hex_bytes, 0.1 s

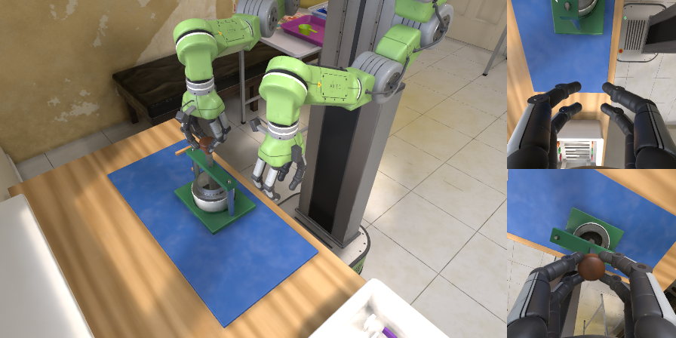R -116 543 689, 0 100 0, -91 0 42, 20, tips 19 -18 145, 18 18 145, -18 18 146, -18 -18 146. L 54 555 550, 0 100 1, 77 0 64, 30, tips 19 23 147, 18 -23 147, -18 -23 147, -18 23 146. Base. Camera 770, 0 68 74, 100 0 0

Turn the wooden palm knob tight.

8008008007FD7FAA6FF55800800800800800800800800800800800800800800800800800800C2E800800800800800800800800800800800800800800800
